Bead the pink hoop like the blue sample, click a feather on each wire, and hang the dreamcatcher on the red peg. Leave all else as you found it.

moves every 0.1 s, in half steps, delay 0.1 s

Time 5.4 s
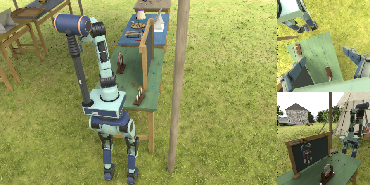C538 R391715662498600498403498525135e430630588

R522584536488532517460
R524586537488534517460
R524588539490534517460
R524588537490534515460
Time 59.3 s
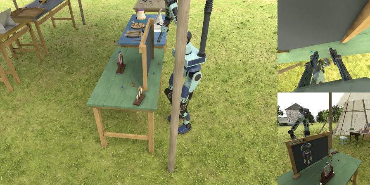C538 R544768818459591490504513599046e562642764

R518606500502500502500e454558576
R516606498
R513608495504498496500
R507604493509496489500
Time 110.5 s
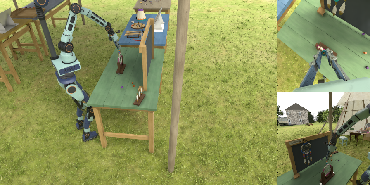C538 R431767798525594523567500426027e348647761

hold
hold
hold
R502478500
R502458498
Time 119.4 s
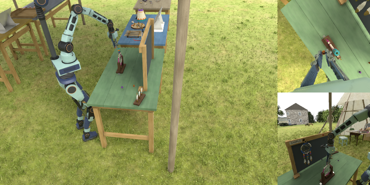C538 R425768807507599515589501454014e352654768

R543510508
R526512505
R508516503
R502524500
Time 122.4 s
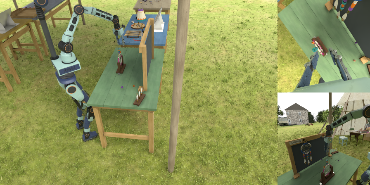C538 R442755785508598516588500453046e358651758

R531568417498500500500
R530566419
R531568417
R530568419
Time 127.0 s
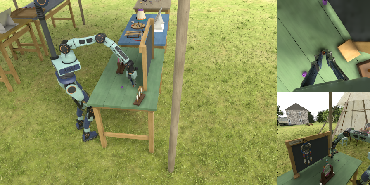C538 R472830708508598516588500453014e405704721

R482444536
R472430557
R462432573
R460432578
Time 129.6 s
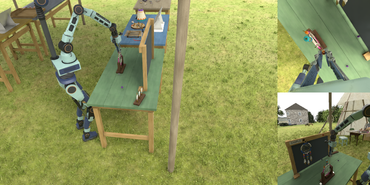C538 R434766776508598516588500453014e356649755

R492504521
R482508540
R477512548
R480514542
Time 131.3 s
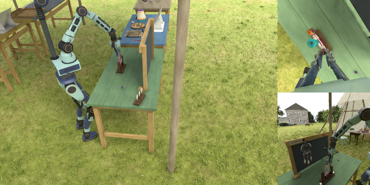C538 R429783786508598516588500453014e360655763

R502500500500500500505
hold
hold
hold
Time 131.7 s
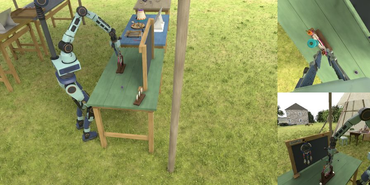C538 R429784786508598516588500453019e361655763

hold
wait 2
R500462500
R500428496
R504432480
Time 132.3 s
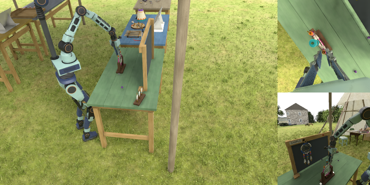C538 R429776786509598516588500453019e357652761

R506460462500500502527
R509502437
R511538417
R514558405e544512464
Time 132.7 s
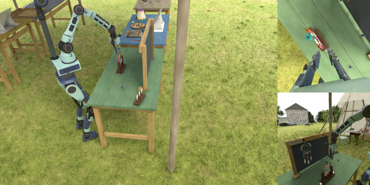C538 R431775773508598516588500453044e359650755

R514560405e546516463
R512560403498500500500e548520463
R510560406
R512560407
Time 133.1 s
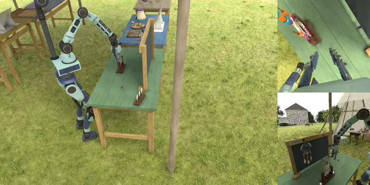C538 R434788753508599515588500453046e370655747

R514560405
R514558407
R512558405
R512558407
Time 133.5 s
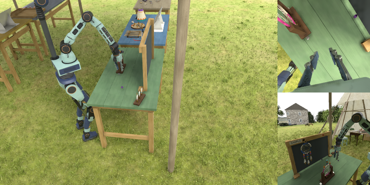C538 R437801733508599515588501453046e381662736

R512560405
R512560407
R511558411
R510552419
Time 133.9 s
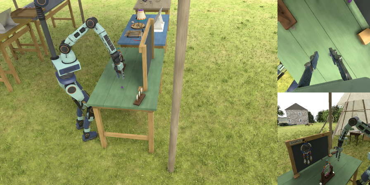C538 R440814713507599515588501453046e391672723

R509540435
R506522462
R503508486
R500502498
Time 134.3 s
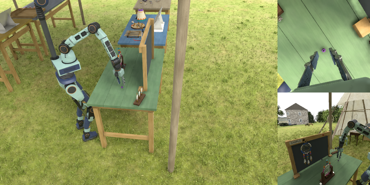C538 R442820703508598516588500453046e394678716

hold
hold
hold
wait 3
R500518504500500500490
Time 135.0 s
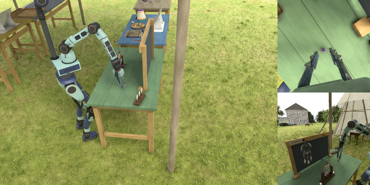C538 R441820703508599515588500453046e394678716

R499536506
R499542506
R502536504
R500530502
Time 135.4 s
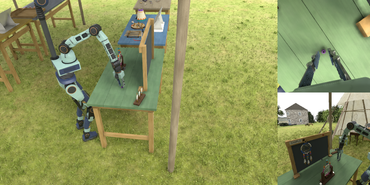C538 R441828704508599515588500453036e397683715

R500518500
R502508500
R502502500
hold
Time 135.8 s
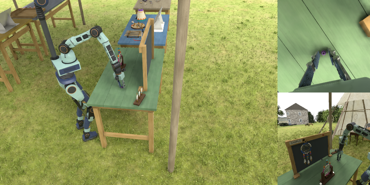C538 R441831704508599515588500453036e398685714

R500500500500500500478
hold
hold
hold
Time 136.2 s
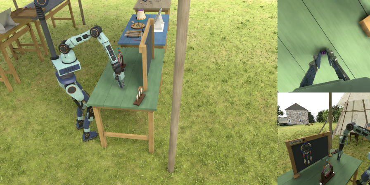C538 R441831704508598515588500453019e398685714

hold
hold
R500500500500500500492
hold
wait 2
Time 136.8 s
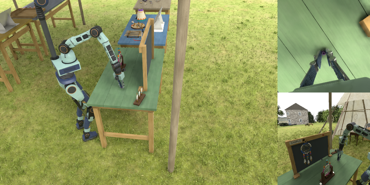C538 R441831704508598515588500453019e398685714

hold
R496474520
R492448541
R485438565
R480444580
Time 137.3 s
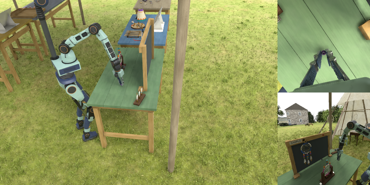C538 R439822712509598515588499453019e394677720

R479442588
R481442590
R480442592
R479444590
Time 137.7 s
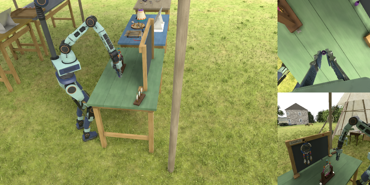C538 R435809731509598515588499453019e385665734

R478442592
R479444590
R478442592
R479442590
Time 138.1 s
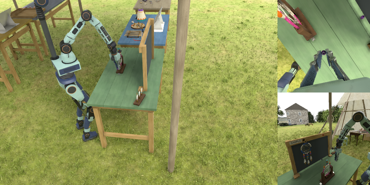C538 R429797751508599515588500453019e373657746

R480442592
R480444592
R478446592
R478448594
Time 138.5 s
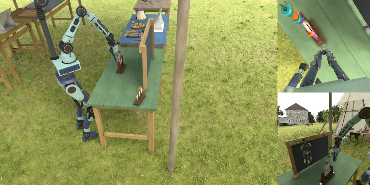C538 R424784771508599515588500453019e359651755

R478450596
R478452598
R478454598502500500500
R480456596
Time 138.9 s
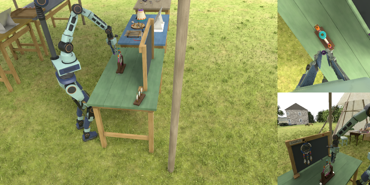C538 R419774791508599515588500453019e349649761

R482460581
R486470563
R492482539
R498494516
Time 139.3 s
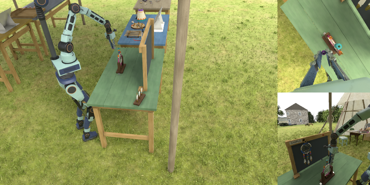C538 R416767805508599515588500453019e344648765

R500498502
hold
hold
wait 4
R524502504
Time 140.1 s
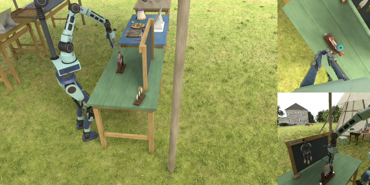C538 R416767806508598515588500453019e344648765

R547504511
R561508512
R563506512
R555508512
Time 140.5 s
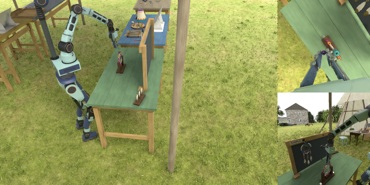C538 R426768808508599515588500453019e352654769

R543510508
R524514504
R510518503
R502526500
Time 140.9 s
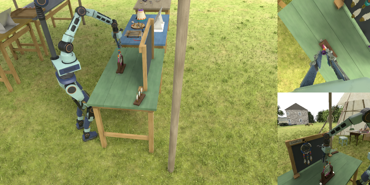C538 R433770810508599515588500453019e356659772

R500532500
R500532500
R500526500
R500516500
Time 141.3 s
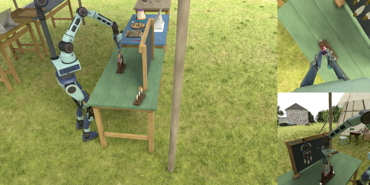C538 R433776810508599515588500453019e358661773

hold
hold
hold
R500500500500500500510
R500500500500500500505
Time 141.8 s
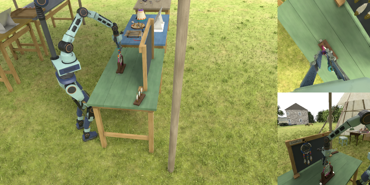C538 R433778810508598515588500453019e358661773

hold
hold
hold
hold
R502468496
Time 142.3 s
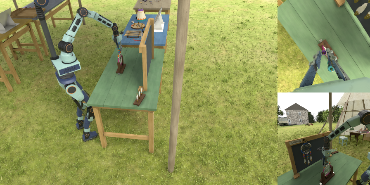C538 R433778810508598515588500453024e358661773

R509440489500504500518
R529442471502514496500
R547464451503522494500
R565482430505528492500
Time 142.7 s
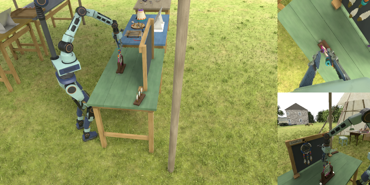C538 R437768805511598516585499447040e357657769

R572494423505532490500
R574508421505534488500
R570520425505534488500
R566540428503534490500
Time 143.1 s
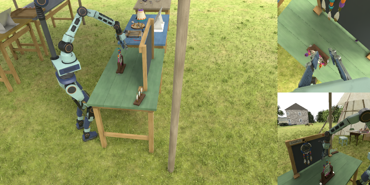C538 R453768790522596516570496429042e363659766

R561558436503534490500
R556568441505532488500
R554574441505534488500
R554576439505534488500
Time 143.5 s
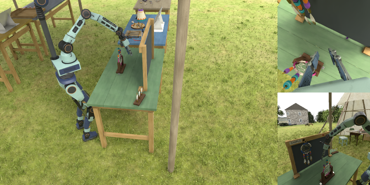C538 R466780776532594512550494413042e372667765

R552574443505534488500
R554574439503534488500
R554574443503532488500
R552574443505532488500
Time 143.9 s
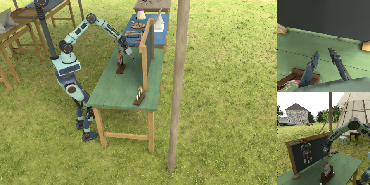C538 R478796763541591506526495403042e383679764

R552574443505534486500
R554572445505534488500
R554574445505534488500
R547564453505528488500
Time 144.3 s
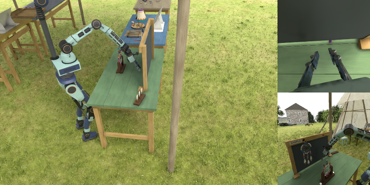C538 R490812751549587498500497400042e393695762

R536550461503522490500
R522528478503512494500
R509510495500504498500
R504502500
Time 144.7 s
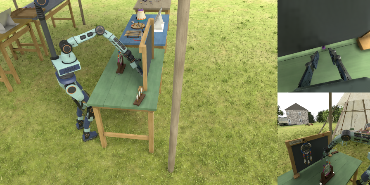C538 R497821743552585493486500401042e396704761

R501502506500500500500
hold
R500500502
hold
hold
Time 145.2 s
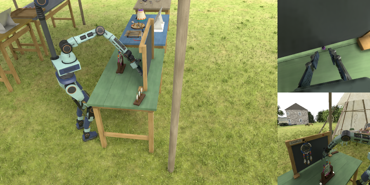C538 R497822744552585492486500401042e396704762

hold
R508514501500500500489
R516530500
R518538498
R520536498
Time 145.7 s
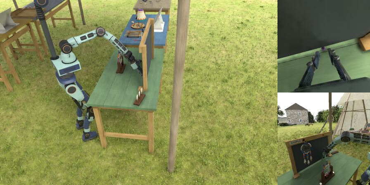C538 R499826743552585492486500401031e397711762

R520528498
R518518498
R512510499
R508504499
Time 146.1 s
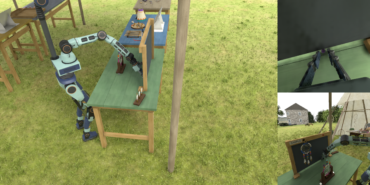C538 R503831743552585492486500401031e398718761

R504504500
hold
R502502500500500498490
R502502500500500498490
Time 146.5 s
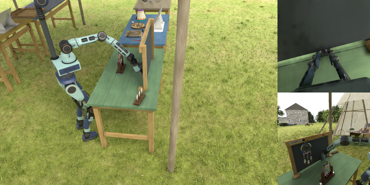C538 R503831743552585492486500401030e398718761

R502502500500500500490
R502500500500500500492
hold
R502500500502500500493
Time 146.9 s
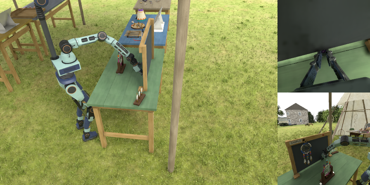C538 R503831743552585492486500401018e398718761

hold
hold
R484494502
R463486506500498500500
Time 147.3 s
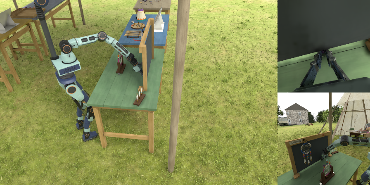C538 R502831743552585493486500401018e398716760

R450476513497492506500
R448470517497484512500
R450464521498476516500
R451460523498470520500e487438489
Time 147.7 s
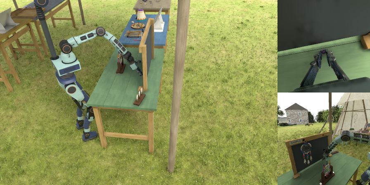C538 R491824746548588497497498400018e396701759

R451458525498468522500e484448498
R451458525496468524500e482454502
R451458525496468522500e484458502
R453458523498468522500e483464504
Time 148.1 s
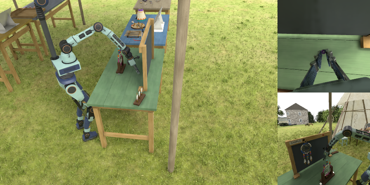C538 R481815751534594504521496402018e393691758

R451456525498466522500e484466502
R453458523498468522500
R453456523498468516500
R451454525501466510500
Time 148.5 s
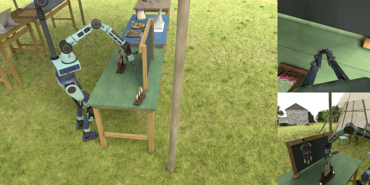C538 R471806756520598509544499410018e389683758

R449454527506464503500
R449454527510464497500
R449450527513464493500
R449450525511466493500
